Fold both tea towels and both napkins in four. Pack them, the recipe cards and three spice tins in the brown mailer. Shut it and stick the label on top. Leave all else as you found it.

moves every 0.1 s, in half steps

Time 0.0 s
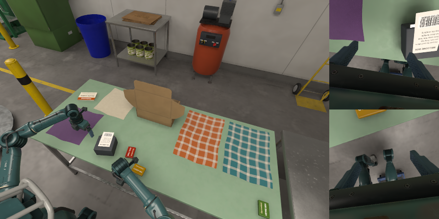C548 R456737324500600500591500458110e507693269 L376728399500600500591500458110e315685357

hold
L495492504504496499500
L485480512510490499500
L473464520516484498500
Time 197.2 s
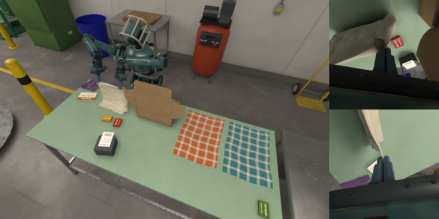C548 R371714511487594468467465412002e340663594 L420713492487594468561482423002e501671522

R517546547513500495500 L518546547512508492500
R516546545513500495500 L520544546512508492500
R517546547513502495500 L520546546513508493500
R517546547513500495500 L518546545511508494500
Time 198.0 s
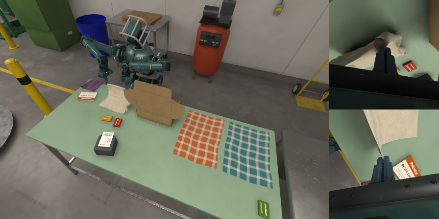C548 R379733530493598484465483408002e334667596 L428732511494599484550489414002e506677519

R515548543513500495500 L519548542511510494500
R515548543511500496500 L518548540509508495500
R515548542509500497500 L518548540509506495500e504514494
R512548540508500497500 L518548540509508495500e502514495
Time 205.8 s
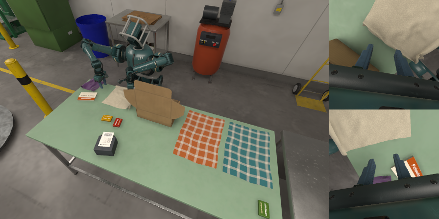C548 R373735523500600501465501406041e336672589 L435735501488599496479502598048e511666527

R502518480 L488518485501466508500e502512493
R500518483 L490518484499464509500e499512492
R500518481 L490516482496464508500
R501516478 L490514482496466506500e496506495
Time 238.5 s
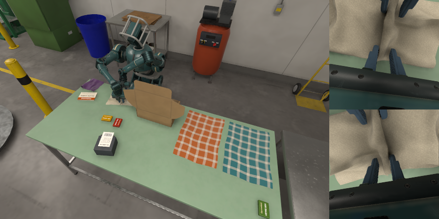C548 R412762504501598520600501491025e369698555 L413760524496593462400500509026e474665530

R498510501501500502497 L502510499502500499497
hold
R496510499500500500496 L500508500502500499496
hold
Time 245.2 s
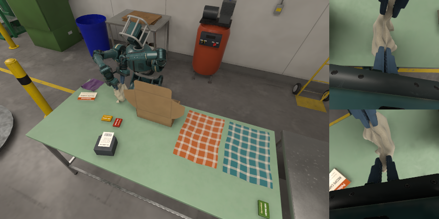C548 R406725506514597522585499447012e365682561 L415724522481594470415500553003e499660530

R477498508502536499500 L506498494502536499497
R477498508502536499504 L504498494502536499500
R479498507504536499500 L504498492502536499500
R480500509503536497500 L502500493502536499504
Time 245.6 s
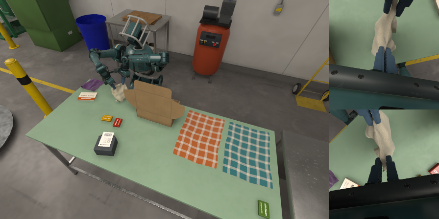C548 R402725507520596518568500427012e358681565 L416724521475594477432500573003e504665526

R482500509501536497500 L500500494502538499500
R482500510501536497500 L497500492499538498500e511518488
R483500512502536499500 L494500489499536498500e507516489
R484500514501536497500 L493500487500536500500e504520488
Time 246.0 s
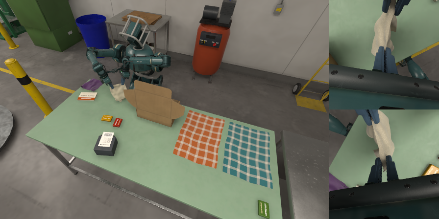C548 R398725509526596513547500412011e350680569 L416724519471594484453500588003e507669524

R484500514501536497500 L495500487502536499500
R486500514503536497500 L496498489502536499500
R488500513501536497500 L494500489499536498500
R491500512501536497500 L493502487499536498500
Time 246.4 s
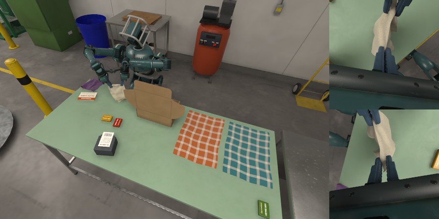C548 R395725512530595507522500402011e343678575 L415724516468595493478500597003e507674521

R493500511501536497500 L494500489500536500500
R496502512502536499500 L496500489500536500500
R496502514502536499500 L496502489500536500500
R496502514499536498500e483482531 L496502489500538500500e491516493
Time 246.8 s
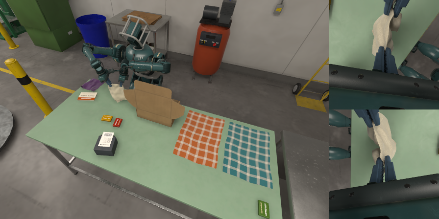C548 R394725515532595499496500400006e339676581 L414724514468595501504500600003e506679518

R496502514499536498497 L496502489500538500500e491514493
R501504515500532500500 L496502489500534500500e489514493
R502504512502530499500 L497504491500530500500
R501502510502524499500 L495502493500522500500
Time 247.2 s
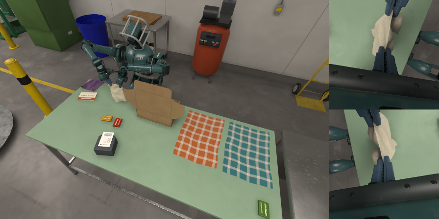C548 R394726517531595491472500404002e337673587 L413725512469595509528500596003e504682516

R500500506499518498500 L496502495500516500500
R501500504 L499500498500510500500
R501502502500502500500
hold
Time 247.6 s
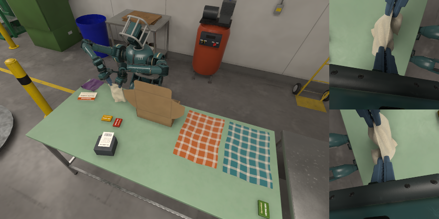C548 R394726518531594488465500407002e336672588 L413725511470595512536500593003e503683516

hold
hold
hold
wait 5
R500508500
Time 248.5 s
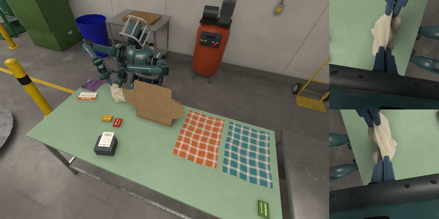C548 R394726518531594489465500406002e336672588 L413725511470595512536500593003e503683516

R500514500500500500540
R500512500500500500540
R500504500500500500540
R500500500500500500540
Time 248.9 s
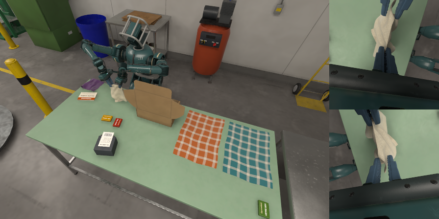C548 R394728518531594489465500406021e336673588 L413725511470595512536500593003e503683516

R500500500500500500539
hold
hold
hold
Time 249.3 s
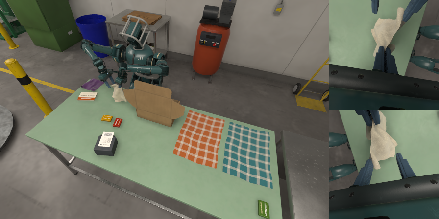C548 R394728518531594489465500406057e336673588 L413725511470595512536500593003e503683516

hold
hold
hold
hold
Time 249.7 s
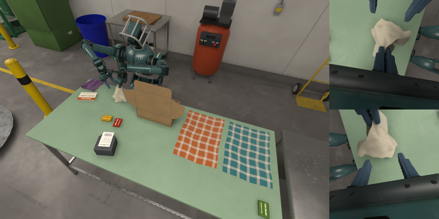C548 R394728518531594489465500406060e336673588 L413725511470595512536500593003e503683516

hold
hold
R491500503499500496504 L500500500501500504500
R482500509497502492500 L500500500503500508500
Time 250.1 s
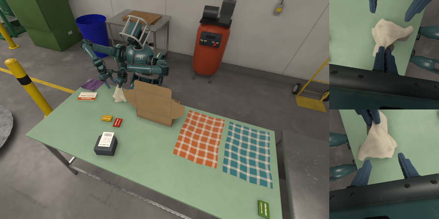C548 R394728518532594488465500406064e335673589 L413725511469594512536500593003e503684516

R473502514495502487500 L500500500505500513500
R467500516495500485500 L498500501505500515500
R464500517494498483500 L500500500508500516500
R465500516492500484500 L500500500508500516500
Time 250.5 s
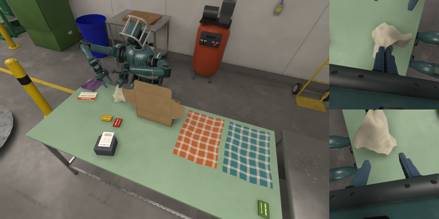C548 R387728521541590485464500407064e327678596 L413725511460590515536500593003e508687515

R472502512493500487500 L499500498505500513500
R482500509497500492500 L500498500503500509500
hold
R498500501499500498500 L500500500
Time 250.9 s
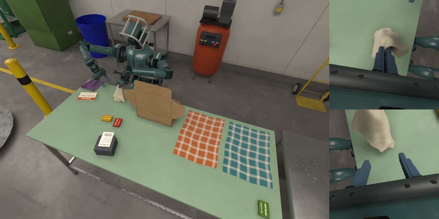C548 R383728523547587482464500407064e323682601 L413725511453587518535500594003e511690515

hold
hold
hold
hold
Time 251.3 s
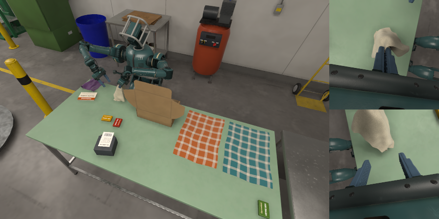C548 R383728523547586482464500407064e323682601 L413725511453587518535500594003e511690515

hold
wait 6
R500500500500500500494 L500498500
R500498500498500494500 L500486500
R503496501495500487494 L500470500499500498500e493480505
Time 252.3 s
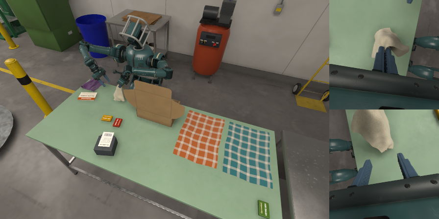C548 R383728523549585481464500407055e323683601 L413723511453587518535500594003e511690515

R503496501492500477494 L501452502499500496500e488468508
R503494501488500472495 L498442501498500494500e484466510
R503492501487500469500 L500436500498500494500e482466510
R503490501489500468500 L500434500
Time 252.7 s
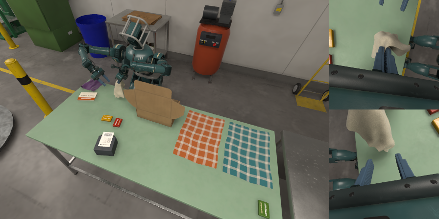C548 R383727524565572475464500407050e318689606 L413711511457589517535500594003e508683517

R503492501489500470500 L500434500499500496500
R504492501487500470500 L499436498498500494500
R503490503487500469500 L498436501498500494500
R503490503489500468500 L498434501496500495500e476464517
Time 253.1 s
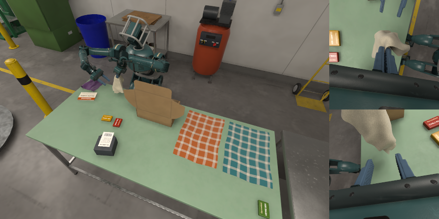C548 R384725524579554470464500407050e315697611 L413697511459590516535499594003e503677519

R501490502489500470500 L500434500e474462517
R501492502488500472500 L500438500499500496500e474466517
R501492502490500478500 L500452500499500496500e477476514
R500496500494500483500 L500466500e482482510
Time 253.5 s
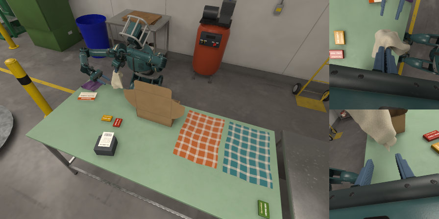C548 R384723525587537467464500407050e313704614 L413686511462591514535500594003e498670522

L500484500
hold
R500498500
hold
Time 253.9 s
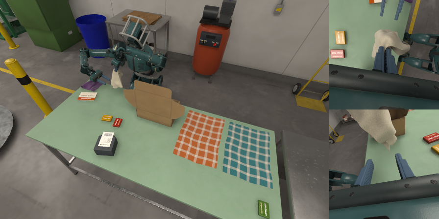C548 R384723524588534467464500407050e313705615 L413684511462591514535500594003e497669523

hold
hold
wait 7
R504506494499500496494
R511512488497500492500
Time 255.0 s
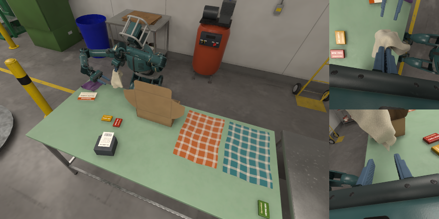C548 R385724524588533466464500407044e313706614 L413685511462591514535500594003e497669523

R519520481495500487494
R526520476495500485500
R532520476495500487494
R533514478494500489500
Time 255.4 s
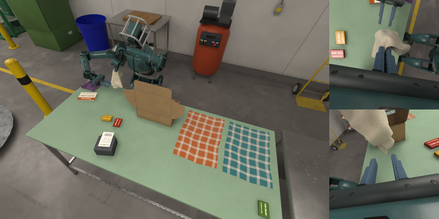C548 R391728519591523466465501406033e314710609 L413685511462591514535500594003e497669523

R536512481495500493496
R536510483
R539508484
R539506484
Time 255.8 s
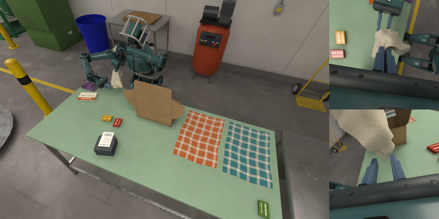C548 R399730516592520465465500406029e316713604 L413685511462591514535500594003e497669523

R532504489
R523502492
R511502496
hold
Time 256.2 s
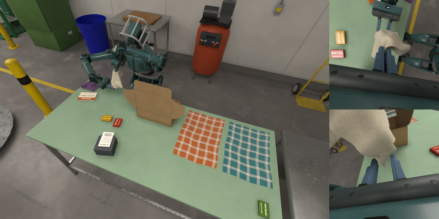C548 R403730514592520465465500406029e317713600 L413685511462591514535500594003e497669523

hold
hold
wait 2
R502496499
R505494496500500500471
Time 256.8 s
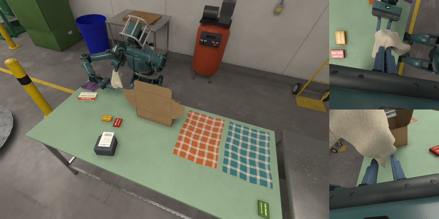C548 R403730514592520465465500406029e317713600 L413685511462591514535500594003e497669523

hold
hold
hold
hold
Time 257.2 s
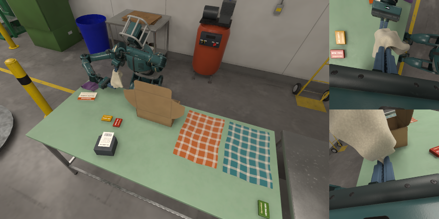C548 R403730514592520465465500406002e317713599 L413685511462591514535500594003e497669523

hold
hold
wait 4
R487492507505500507500
R474484516508500516500 L500504500
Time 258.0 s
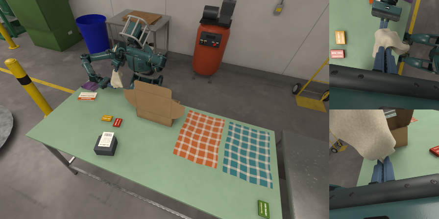C548 R403729514591522466465500406002e317712600 L413685511462591514535500594003e497669523

R462472524511500526500 L502506499
R455464529511500532500 L502510499
R457456530513500536500 L504512499
R461452528515500537500 L504514501
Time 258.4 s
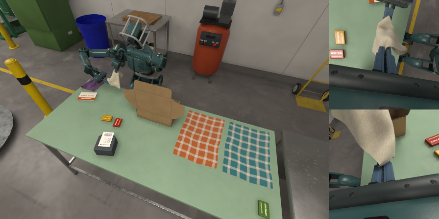C548 R394722519584543468464500407002e316698606 L413686511462591514535500594003e498670522

R471448521515500537500e518422509 L506516500
R481444517514500535500e525424498 L506518500
R489438512514500535500e531424491 L506518500503500508500
R495434510514500535500 L505518502508500516500
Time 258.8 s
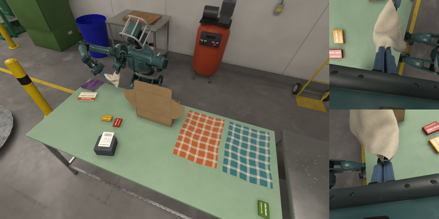C548 R389710523570566473464500407002e321683607 L414690511460591515535500594003e501672521

R501426508513498536500 L510520503510500522500
R501422508513498536500 L511520502511500524500
R501422508512500534500 L511520502508502523500
R501426508513500530500 L511520502507502519500
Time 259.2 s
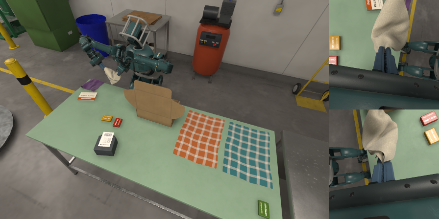C548 R388694525551584480464500407002e331668602 L416694512446582520535500594003e511680518

R502440506510500522500 L511518502507500514500
R501456504505500515500 L509512501506500511500
R501476502503500509500
hold
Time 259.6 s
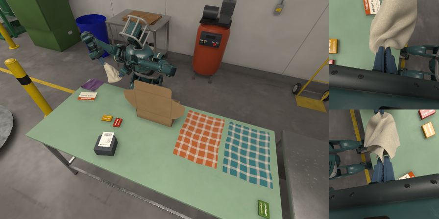C548 R389684526540591485464500407002e339660599 L418697512440577523536500593003e517685518

hold
hold
hold
hold
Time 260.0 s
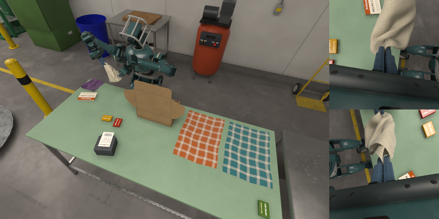C548 R389684526539591485464500407002e339660599 L418697512440577523536500593003e517685518

L500500500500500500537
hold
hold
hold
